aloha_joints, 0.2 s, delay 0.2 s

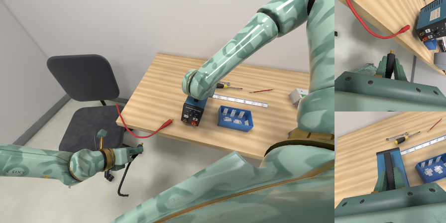R joints -51 139 29 134 81 -100 -3, 429 -353 1028, 47 -56 -69, -77 -64 0, 20. L joints 99 21 -142 123 -10 -30 -21, 341 -7 906, 18 -71 -68, -51 -66 56, 20. Torso joints 376. Camera 122 -35 1405, 55 -27 -79, -44 -90 0
[1.735, 0.372, -2.473, 2.140, -0.171, -0.516, -0.363, 0.18, -0.887, 2.422, 0.506, 2.336, 1.418, -1.746, -0.048, 0.18, 0.376]

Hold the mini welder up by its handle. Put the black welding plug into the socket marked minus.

[1.694, 0.021, -2.393, 2.018, 0.170, -0.865, -0.715, 0.01, -1.011, 2.421, 0.570, 2.310, 1.460, -1.862, 0.085, 0.00, 0.377]
